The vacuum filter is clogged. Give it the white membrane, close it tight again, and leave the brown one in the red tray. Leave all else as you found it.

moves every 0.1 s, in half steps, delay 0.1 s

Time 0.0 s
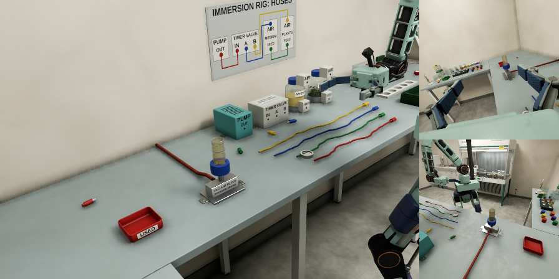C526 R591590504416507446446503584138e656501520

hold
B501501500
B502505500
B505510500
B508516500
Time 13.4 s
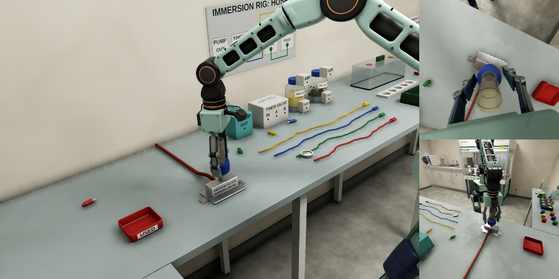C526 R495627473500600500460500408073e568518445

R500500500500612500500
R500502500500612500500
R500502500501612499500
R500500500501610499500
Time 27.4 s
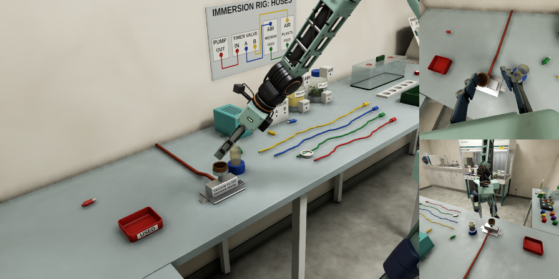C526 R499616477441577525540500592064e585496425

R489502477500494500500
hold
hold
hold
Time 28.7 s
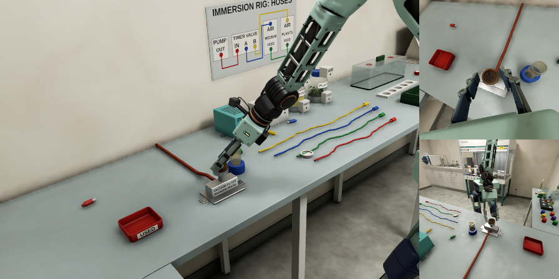C526 R495624473440577523536500593057e577501420

Re499502499
hold
R501500501500500500484
hold
hold
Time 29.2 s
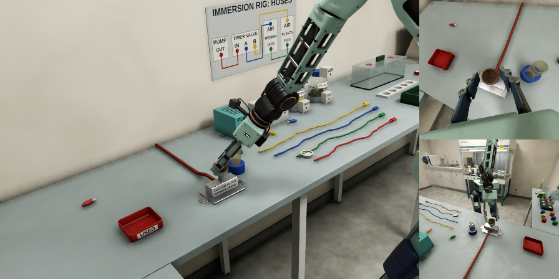C526 R495625473440577523536500593055e577501420

hold
hold
R500500503500500500495
hold
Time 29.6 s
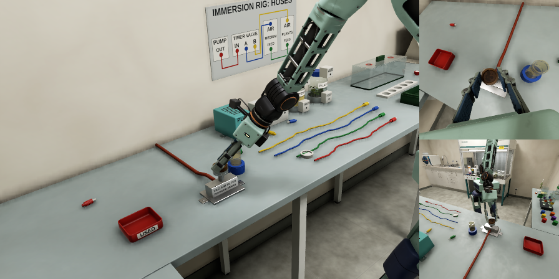C526 R495625473440577523536500593044e577501420

hold
R501486501
R497472500
R484456485501504501500
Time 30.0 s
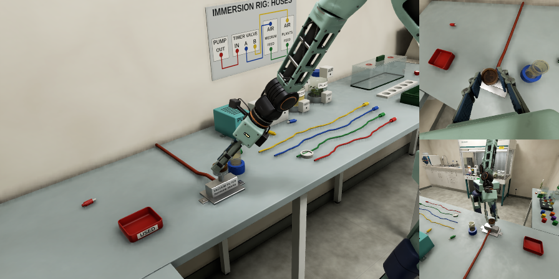C526 R495625473440577523536500593044e577501421

R467450468501508501500
R444480449500512500500
R430504440500516500500
R424510435500518500500
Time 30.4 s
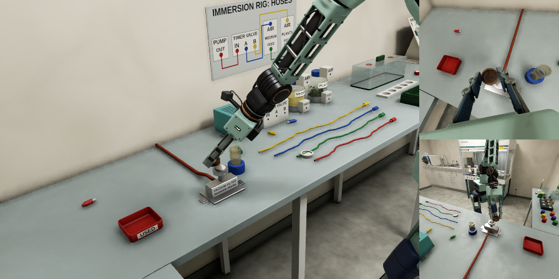C526 R488617467442577526541500591043e580499418

R424510432501516501500
R427510434501516501500
R424510432500516500500
R426510433500516500500
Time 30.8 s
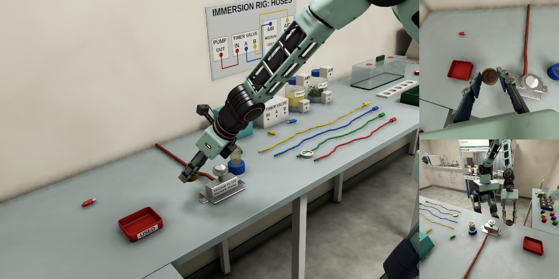C526 R472620453445577534553500585043e570507403

R426512436500516503500
R426516439500514503500
R426524444500512500500
R436534461
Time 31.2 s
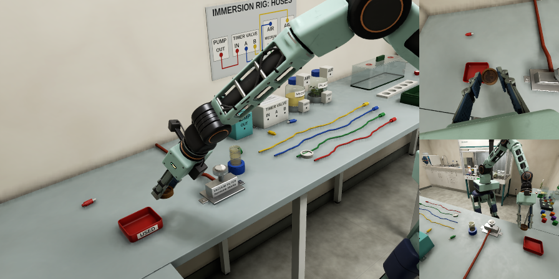C526 R456622438450577540563500578043e561518396

R446540476500502503500
R464530489
R477520493
R490508496
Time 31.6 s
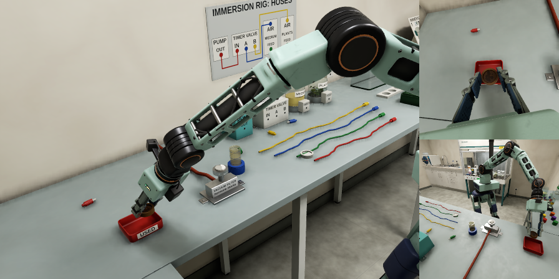C526 R444630432452577542566500575043e553531394

hold
hold
hold
hold
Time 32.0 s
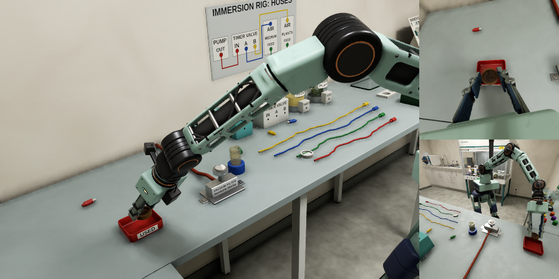C526 R443631432451576542565500576043e552532394

R491508510
R481520521
R477538525
R480548522e478548510
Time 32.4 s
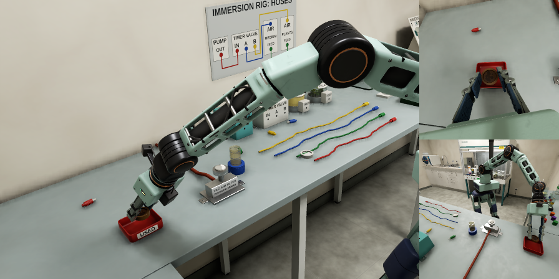C526 R440634434451576542565500576043e550535396

R486548512e483542501
R494540503e490530496
R500528500e494520495
R501520499
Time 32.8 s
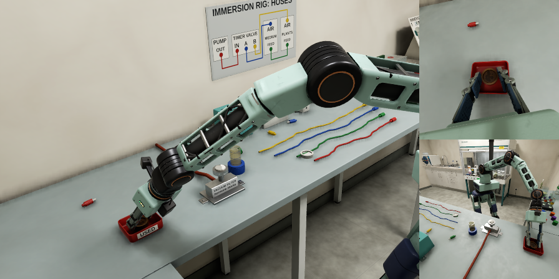C526 R438644437451576542565500576043e547544398

hold
R501508501
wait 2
R501508501499500499510
R501508501499500499507
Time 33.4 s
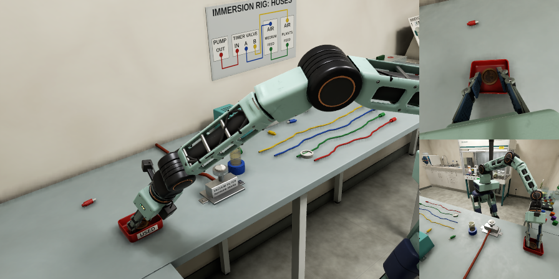C526 R438645437451576542565500576043e546546397

R501508501
hold
R503496500
R503476500
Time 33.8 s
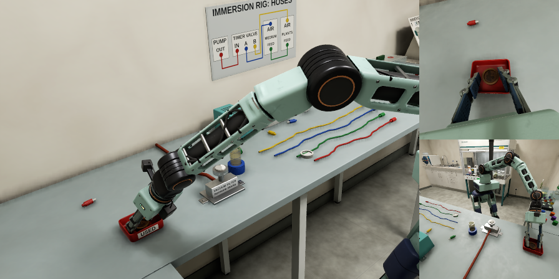C526 R438645437451576542565500576050e546546397

R501444499
R503414497
R514404502
R532408512
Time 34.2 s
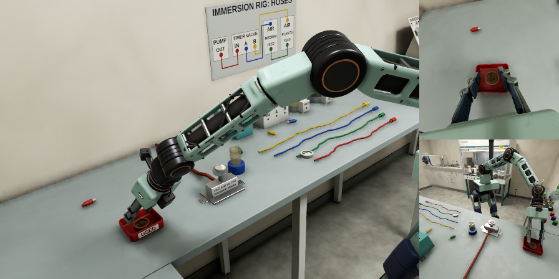C526 R438634436451576542565500576051e549538398

R557436527500504497521
R576472541499506499500
R588496549499506499500
R592500553500506497500
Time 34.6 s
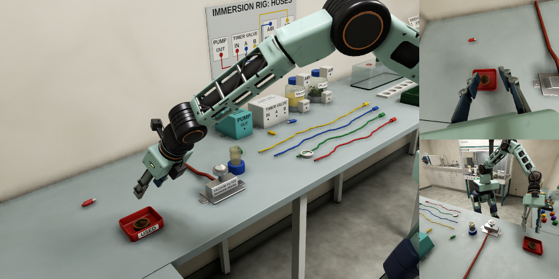C526 R450620442452577543567501574059e558521399

R596500554501506499500
R593502552500506500500
R591502552499508499500
R594500555500508497500
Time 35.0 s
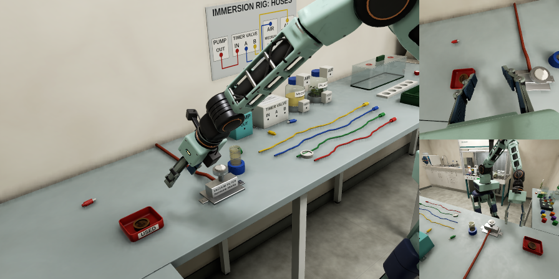C526 R470620453453577544570501572072e567511398

R594500555500506497500
R592500550500506497500
R592502553500508497500
R591502552499506499500
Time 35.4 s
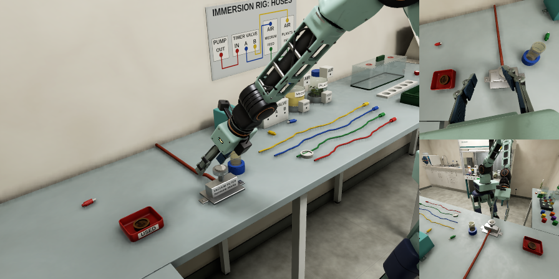C526 R491620465456577546573501568072e574504397

R592500553499506499500
R595500553500506497500
R593502552500506497500e516486512
R592502553500508497500e515486519
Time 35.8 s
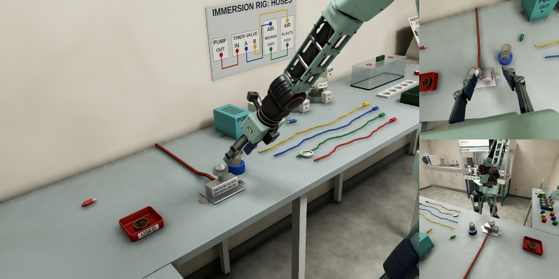C526 R512620476459578547576501565072e578500398

R594500555500508500500e514486523
R594500555500506500500e514488526
R595500556500506497500e513490530
R592500553500506497500e512490535
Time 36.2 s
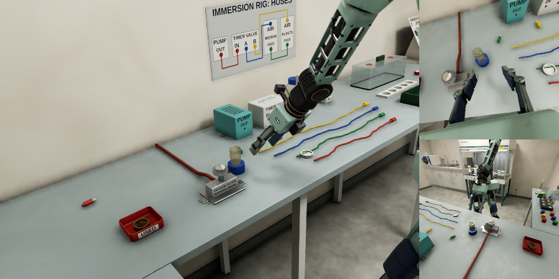C526 R532620488461578549579501562072e581497403

R593500552499508499500
R595502553499508499500
R592500553499506499500
R594500555500506497500
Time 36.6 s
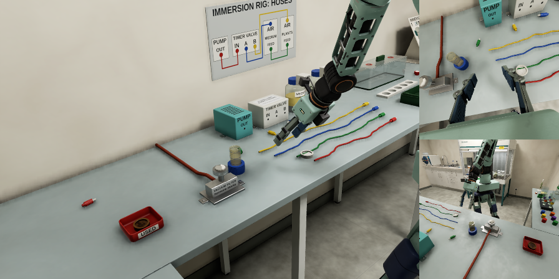C526 R553620500464579550582501558072e584495412

R588512555501506499500
R572532554500506500500
R547552550
R513564536
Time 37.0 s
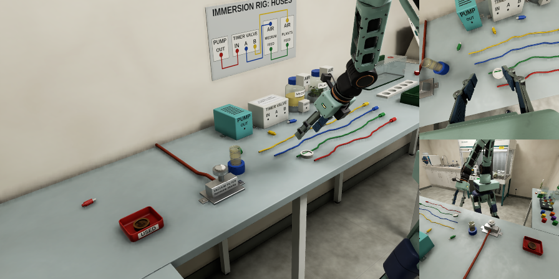C526 R571623511466579551584501554072e582498424

R494560522
R491542513
R496522507
hold
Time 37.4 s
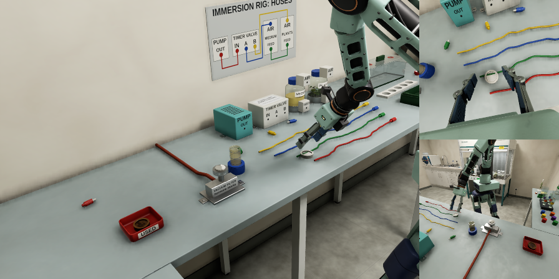C526 R572635517467579551584500554072e569511434

R497502500
hold
hold
hold
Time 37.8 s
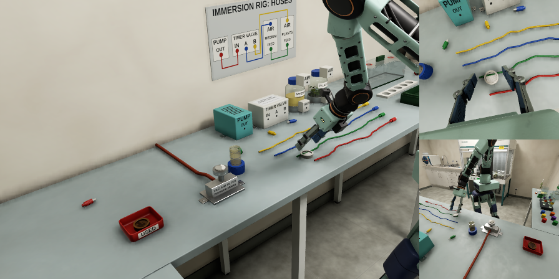C526 R572637518467579551584500554072e568512434

R499512501
R499524504500500500485
R497532506
R496534504
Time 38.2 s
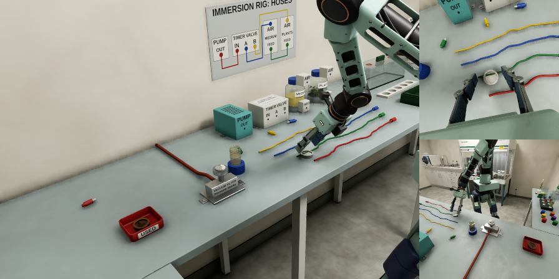C526 R572640518467579551584500554064e566515435

R497528503
R500520500
hold
R500502500
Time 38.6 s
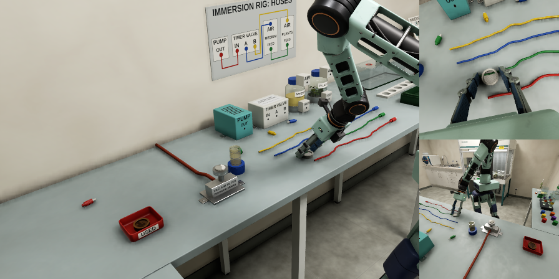C526 R571646519467579551584500554057e562521438

hold
R500500500499500499484
hold
R500500500
hold
